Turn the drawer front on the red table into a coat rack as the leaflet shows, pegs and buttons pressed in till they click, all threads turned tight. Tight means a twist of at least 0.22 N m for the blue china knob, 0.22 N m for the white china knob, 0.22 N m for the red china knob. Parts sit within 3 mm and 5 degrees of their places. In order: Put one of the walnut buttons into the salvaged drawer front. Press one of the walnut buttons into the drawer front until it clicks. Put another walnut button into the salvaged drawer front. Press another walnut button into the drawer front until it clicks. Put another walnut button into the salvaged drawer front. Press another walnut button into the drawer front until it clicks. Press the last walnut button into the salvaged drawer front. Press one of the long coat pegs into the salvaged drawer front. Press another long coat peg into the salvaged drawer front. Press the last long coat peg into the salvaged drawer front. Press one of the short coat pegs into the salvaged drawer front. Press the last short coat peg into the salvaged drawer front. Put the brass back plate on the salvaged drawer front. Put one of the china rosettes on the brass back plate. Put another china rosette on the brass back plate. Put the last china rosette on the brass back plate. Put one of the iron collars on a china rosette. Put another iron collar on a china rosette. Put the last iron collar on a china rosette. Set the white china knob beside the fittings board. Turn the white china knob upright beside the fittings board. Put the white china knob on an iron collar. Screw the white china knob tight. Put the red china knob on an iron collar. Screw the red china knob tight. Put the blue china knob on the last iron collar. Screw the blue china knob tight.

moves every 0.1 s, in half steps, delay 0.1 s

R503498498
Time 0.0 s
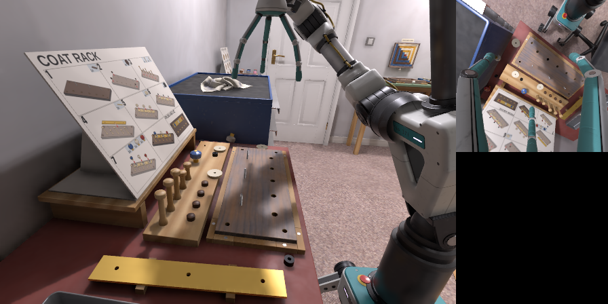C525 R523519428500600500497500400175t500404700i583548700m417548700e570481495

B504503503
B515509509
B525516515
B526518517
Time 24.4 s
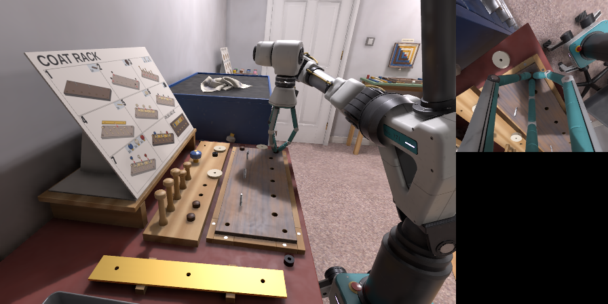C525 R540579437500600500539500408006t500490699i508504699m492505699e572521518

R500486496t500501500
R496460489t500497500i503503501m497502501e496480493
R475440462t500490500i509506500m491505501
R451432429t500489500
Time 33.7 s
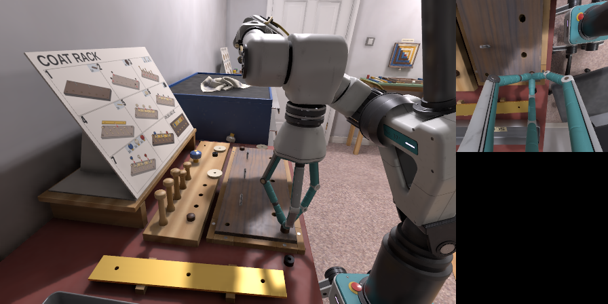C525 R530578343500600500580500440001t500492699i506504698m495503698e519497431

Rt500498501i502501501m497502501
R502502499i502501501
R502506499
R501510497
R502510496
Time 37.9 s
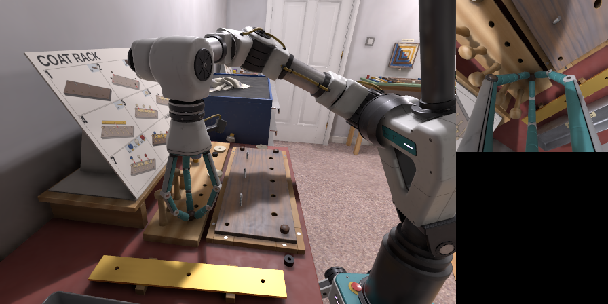C525 R483578350500600500531500405013t500488699i511507699m489506700e516502433

R581458484501484502500
R595468483501472502500
R581482484500462500500
R556492488500462500500
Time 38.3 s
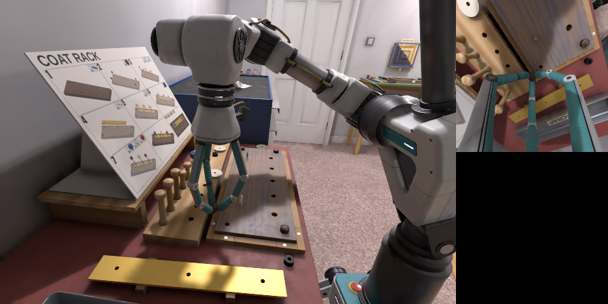C525 R498572347499600500544500410013t500488699i511506699m489506700e519497434

R528504492501472497500
R512508497
hold
hold
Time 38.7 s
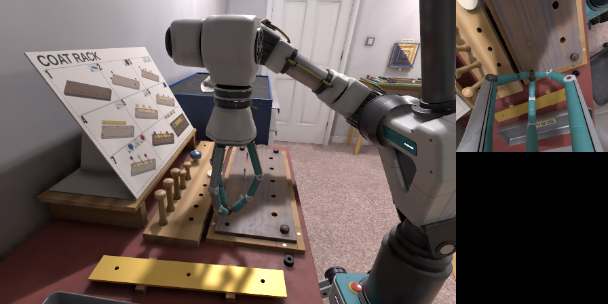C525 R501573347500600500555500416013t500488699i511506699m489506700e518498434

hold
R501508497
R499516498
R500524500
R500522500
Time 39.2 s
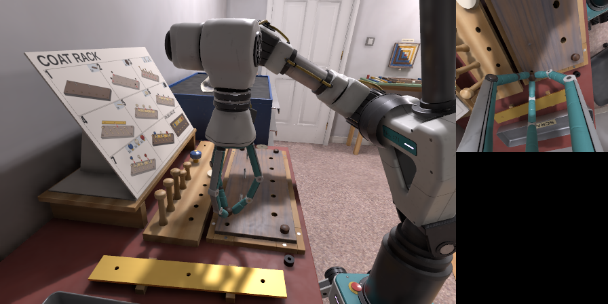C525 R501575346500600500555500416013t500488699i511506699m489506700e518499434

R503520501
R502516499i487493495m514491494
R502514499t500506499i492496498m509496497
R501510497
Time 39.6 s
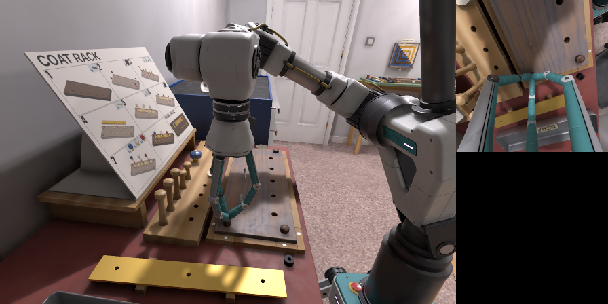C525 R501578347500600500554500416000t500493697i505502696m496502697e517501435

Rt500499502i501502503m499501503
Rt500501502i501501503
R502508499i500501502m500501502
Rt500505500i498500502m501500502
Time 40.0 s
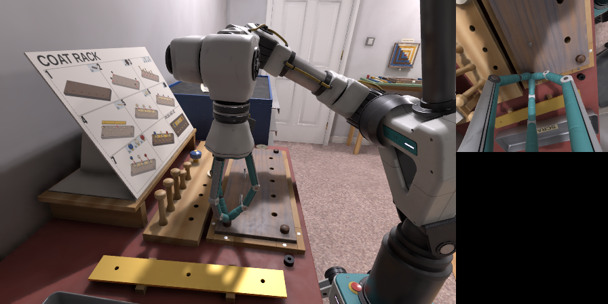C525 R501578347500600499554500416000t500492700i505502698m496502698e517501435

Rt500506499m502500501
R501500497500500500500t500505499
Rt500505498i498500500m502500500
Rt500509496i493496497m508496497
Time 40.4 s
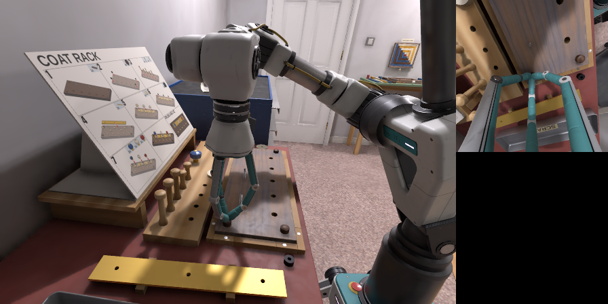C525 R501578347500600499554499416000t500493700i505502699m496502699e517501435

Rt500514494i487493494m513493494
Ri486493494m514492494
hold
Rt500509497i490495496m509495496
R504500495503500501500t500502499i498499499m502499499
R504502495t500496500i503503501m496503501
Rt500496500i504503501m496503501
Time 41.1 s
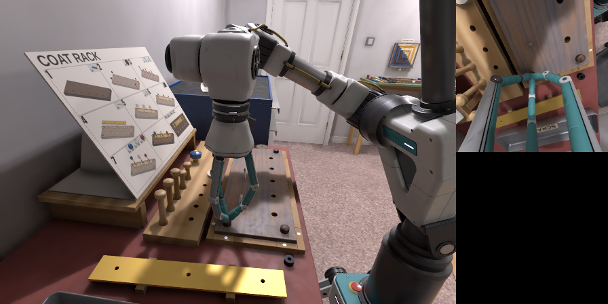C525 R501578347500600500554500416000t500494700i505502699m496502699e517501434

R502504496
R502504499
R502506499
R502510499
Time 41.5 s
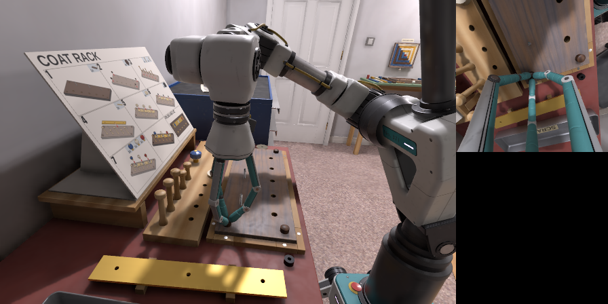C525 R501579346500600500554500416006t500490700i508504699m492505700e517501434

R502512499t500501500
R502516499
hold
hold
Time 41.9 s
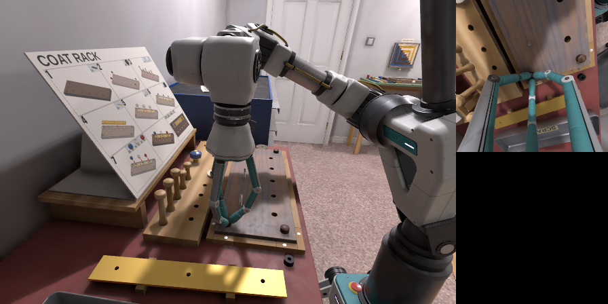C525 R501579346499600500554500416006t500490699i508505699m492505699e517501434

Rm500499500
hold
hold
R499492498i500500501
R492470498t500497501i504502501m497501501
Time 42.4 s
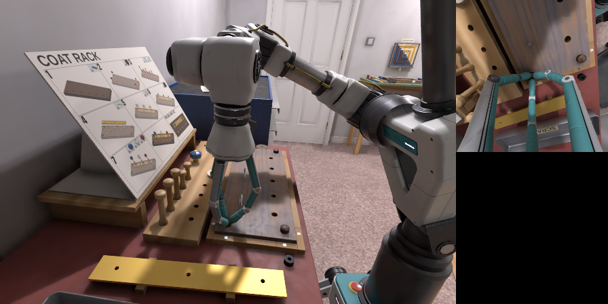C525 R501579346499600500554500416006t500491699i508505699m492505699e517501434

R467444499500498500500t500489501i509505501m491505501
R440422497500496500500t500487500i511506500m489506500
R410424498500494500500i507504499
R391434498500492500500t500497499m497502499
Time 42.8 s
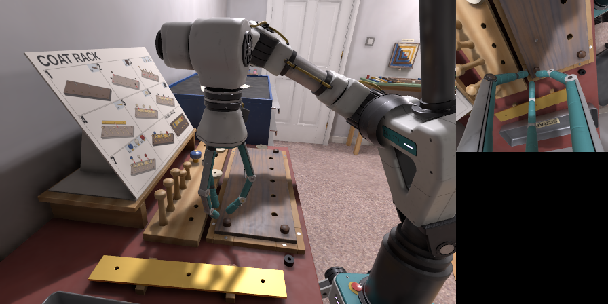C525 R494570346500600500556500417029t500479700i518510700m482510700e518499431

R387442498500490500500m500501500
R394448498501490502500
R419464497501492502500
R445480498499494503500
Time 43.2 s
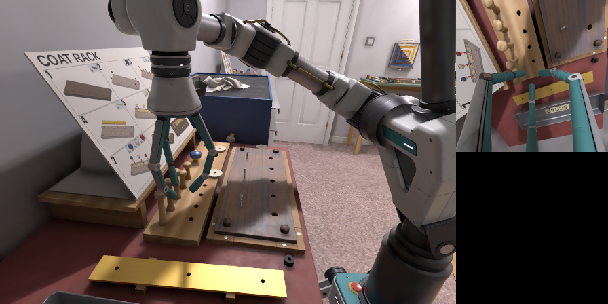C525 R476561346501600500560499420031t500478699i519511699m481511699e517500424

R471496499499496503500
R490504499
hold
hold
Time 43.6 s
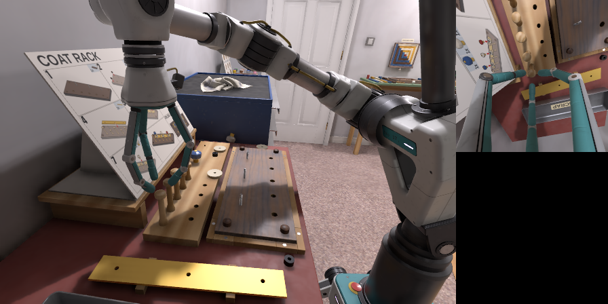C525 R468559346500600500562500422031t500478699i519511699m481511700e517501420

R502500499
hold
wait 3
R503504498
R503512498
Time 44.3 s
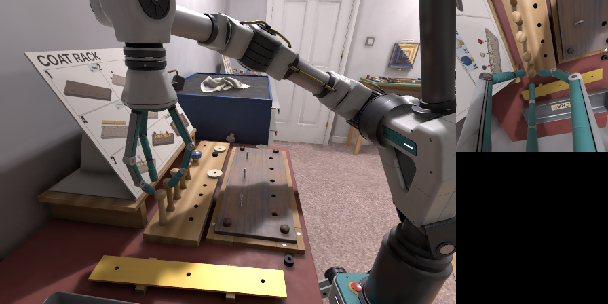C525 R468559346500600500562500422031t500478699i519511699m481511700e517501420

R502522499
R502526499t500502500i498499500m502498500
R502522499t500504500i496498500m504497500
R502516499t500504500m504497500
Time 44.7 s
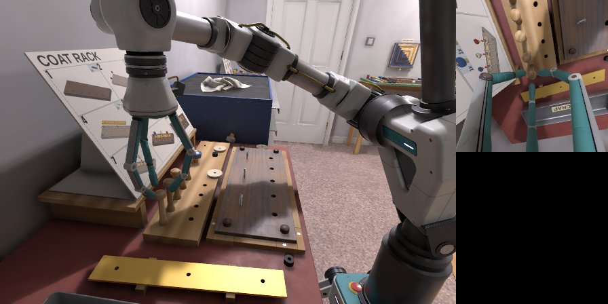C525 R468563346500600500562500422029t500479699i518511699m482510700e516503421

Rt500504500i496498500m504498500
Rt500504500i497498500m504498500
Rt500504500i497498500m504498500
R503498498t500499500i500499500m501500500
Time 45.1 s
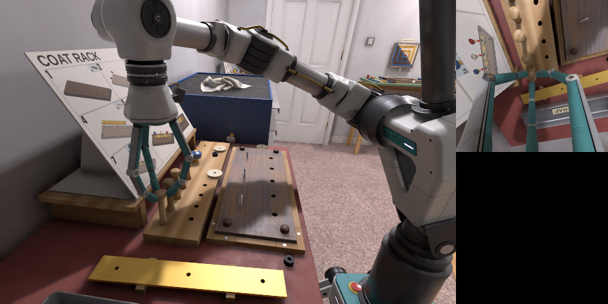C525 R468565346500600500562500422019t500484699i514509699m487508700e516504421

Rt500505498i492495497m508495497
R503496498t500512496i484491494m516490493
R503480498t500520492i475487489m524486488
R507462500t500521492i474486488m526485487
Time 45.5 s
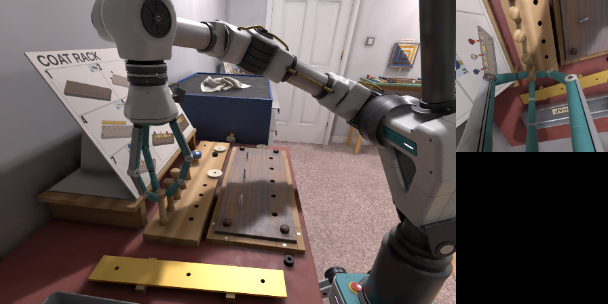C525 R468564346500600500562500422016t500485698i513508699m488507699e516503421

R530444503i474485488
R558438507t500519493
R594450513502498499500
R621470516502494499500e520462560
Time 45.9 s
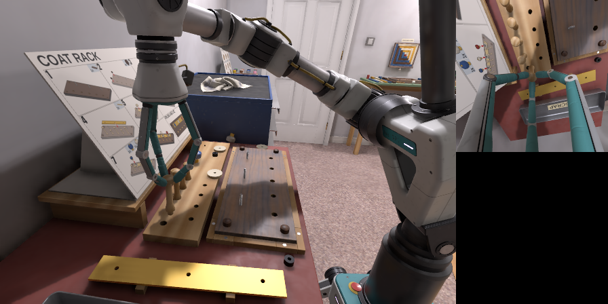C525 R474556347500600500562500422015t500486698i513508699m489507699e518499423

R635488519502490499500
R641496520502488499500
R641498520499488498500
R642498519499486498500
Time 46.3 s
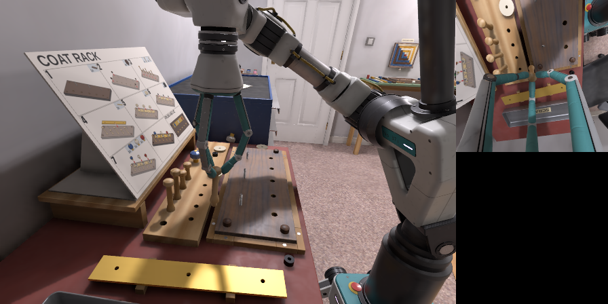C525 R501553351499600500567501426015t500486698i513508699m489507699e523491437

R638502520501486497500
R628506519501486497500
R599514513501488497500
R561524508501492497500
